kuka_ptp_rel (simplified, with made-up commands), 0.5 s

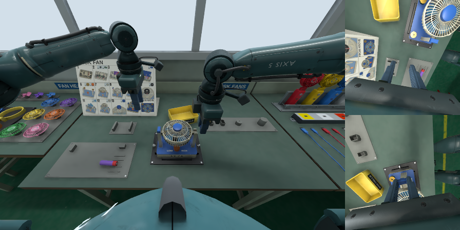R joints 118 34 -109 115 -70 78 -15, 386 -105 146, 0 0 -100, -100 0 0, 23. L joints 101 33 -84 95 100 -101 -27, 466 127 192, 1 1 -100, -100 1 -1, 37. Torso joints 293. Base. Head 0 42. Camera 113 0 448, 74 0 -67, 0 -100 0

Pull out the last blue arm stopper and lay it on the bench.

R: PTP_REL {A1 -5.46, A2 14.40, A3 -7.95, A4 5.44, A5 -12.02, A6 -4.22, A7 -7.50}
R: GRIP(11.8)
L: PTP_REL {A1 0.44, A2 -7.27, A3 0.82, A4 10.13, A5 3.02, A6 2.78, A7 17.58}
